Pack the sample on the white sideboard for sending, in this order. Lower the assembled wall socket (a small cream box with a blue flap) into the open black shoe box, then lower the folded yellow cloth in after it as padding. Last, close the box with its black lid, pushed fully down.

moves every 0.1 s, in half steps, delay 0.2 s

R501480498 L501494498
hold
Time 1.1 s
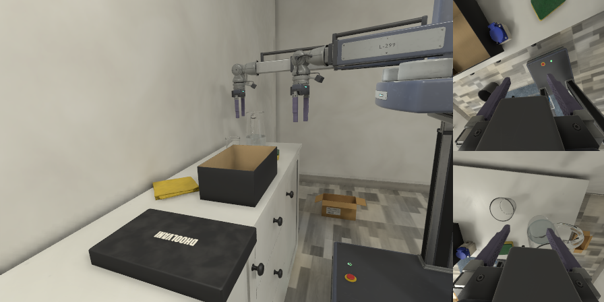C514 R518539599500600500539500592080e543474584 L577537511498599489567510574080e599474496

L502494496
L502494496
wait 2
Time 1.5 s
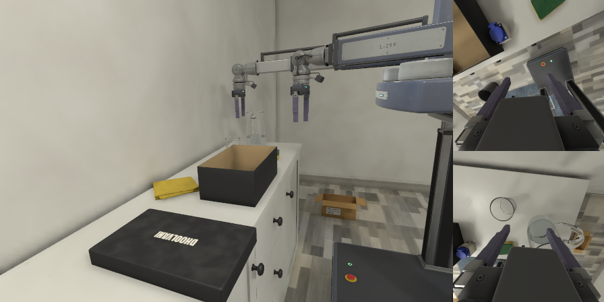C514 R518539598500600500539500592080e543474584 L577537511498599489567510574080e599474496

R504480476498490504500 L475494476499494502500
R507480453496478505500 L448492453496490505500
R510478426492466508500 L425490422492482509500
R510478413491460511500 L418490397491478511500
R512478407490456513500 L418490379492476514500
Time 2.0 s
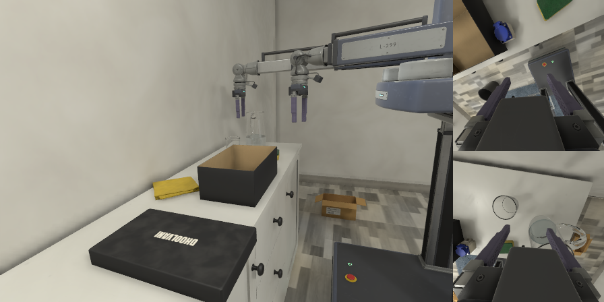C514 R519539593498600498530503595080e546474579 L571537506497599487563512576080e594474492

R514478408492456514500 L421488372492476514500
R512478412493458512500 L426488370491476516500
R514478412493460512500 L429488368493476516500
R514478412493460512500 L435488365495476517500
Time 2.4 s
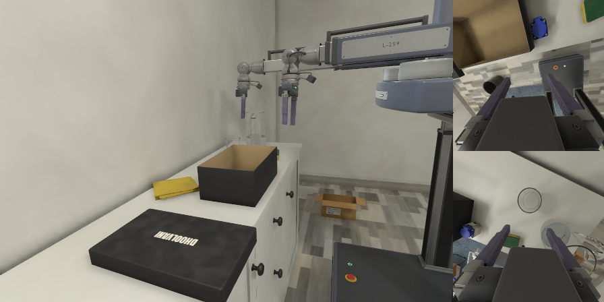C514 R521538576491599490501510599080e553474568 L556536483491598480549521585080e585474478

R517476411492460514500 L439488360496476518500
R517476411492460514500 L446490359496476518500
R518476414492460514500 L453490357498476521500
R519478410494458515500 L458490355498476521500
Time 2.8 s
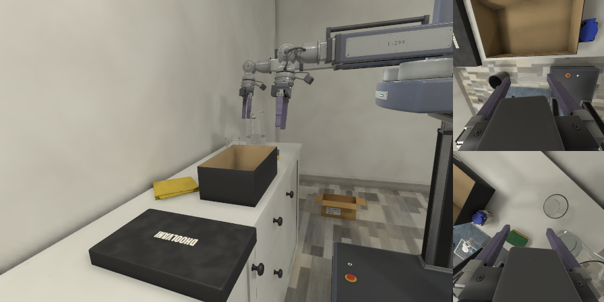C514 R524537560487597482474514596080e559474558 L544534458484596476532528590080e579474460

R521476407493458516500 L464488353499476522500
R522474400493456516500 L470488354500476524500
R524474399494454519500 L476488354504474526500
R529472388493450521500 L482488352507474529500
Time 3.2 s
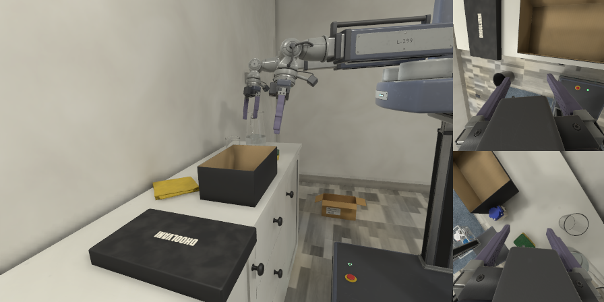C514 R527536545484595474450514585080e564474551 L537533434477593473516531594080e578474446

R535472380492448523500 L487486355511472531500
R535470380492448523500 L492486372514474532500
R533472390492452523500 L495488395517476531500
R529476414492462518500 L492492422516482524500
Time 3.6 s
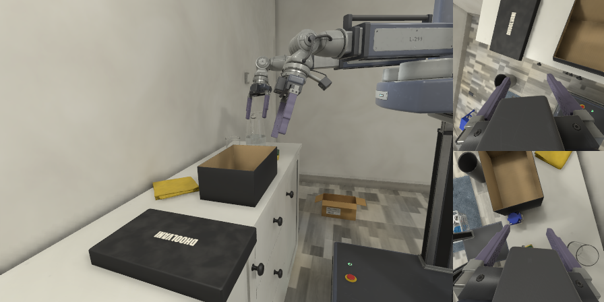C514 R532533524481591464424509564080e571474539 L533530406465589472493528596080e581474426

R520480439494474513500 L491498446513488516500
R511486465497486507500 L491502470507492509500
hold
R502490496 L502506496
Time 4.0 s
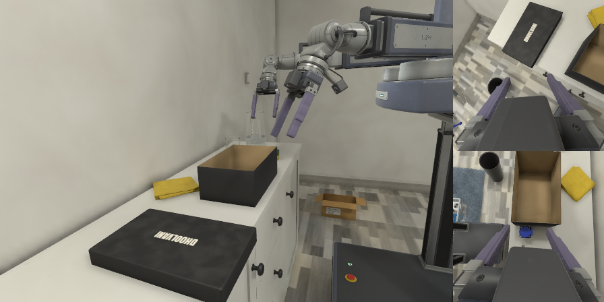C514 R538530507480587455409501541080e577474530 L532527390454585476477515596080e585474412

hold
hold
hold
hold
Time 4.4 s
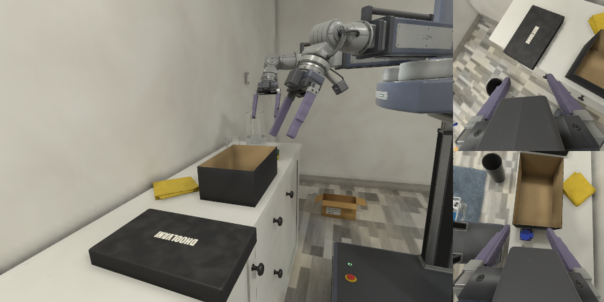C514 R538530506480586454408500539080e577474529 L531526389453585476475514596080e585474411

R502498496e484506528 L502516496e489506526
R502512496e484520528 L502528496e489520526
R502528496e484536528 L502544496e489536526
R499542497e482546527 L502560496e485546524
R499554497e480550522 L500572496e481550522
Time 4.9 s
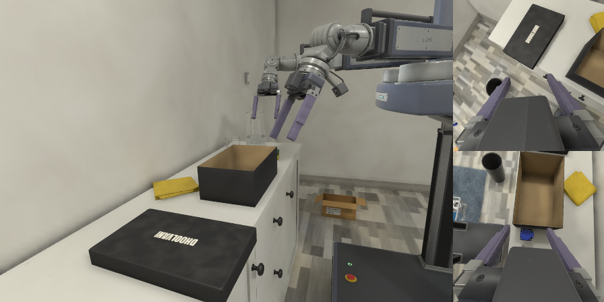C514 R538532505480586454408500539080e578476529 L531529389453585476475514596080e585476411

R500554496e481550522 L500570496e481550522
R502552496e483550525 L502568496e485550524
R501550498e484550528 L503566497e489550526
R501550498e484550528 L502566496e489550526
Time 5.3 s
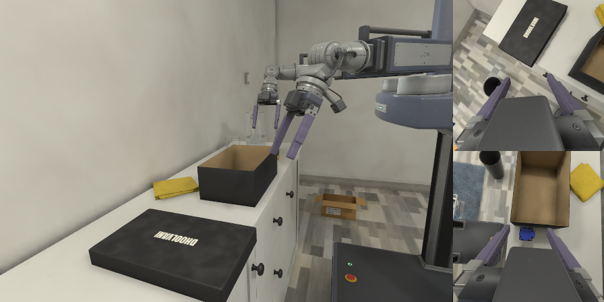C514 R538542505481587455408500539080e577485528 L531539389454586476476514596080e584485411

R501548498e484550528 L502566496e490550524
R502550496e484550526 L500566496e488550523
R501550498e484550526 L502566496e490550524
R500544496e485550529 L501560498e491550525
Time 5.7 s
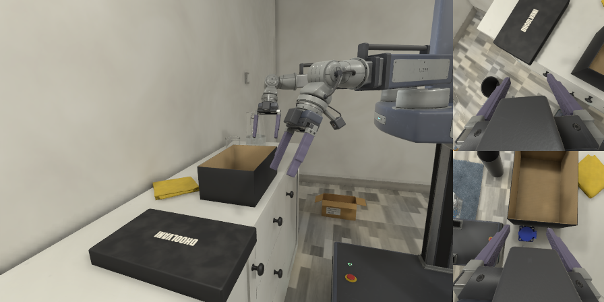C514 R538552506481587455408500539080e577495528 L531549389454586476476513596080e584495411

R499532497e488544532 L501548498e496544529
R501514498e488526532 L502530496e495526526
hold
hold
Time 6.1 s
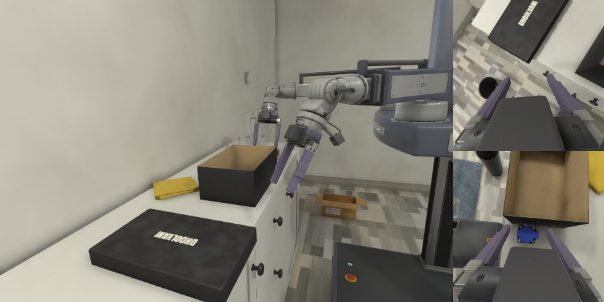C514 R538561505480587454408500539080e577505529 L531558389453585476475514596080e585505411

hold
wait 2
R500498496e485508524 L501516498e490508524
R500512496e485520524 L501530498e490520524
R502530496e485538524 L502548496e490538524
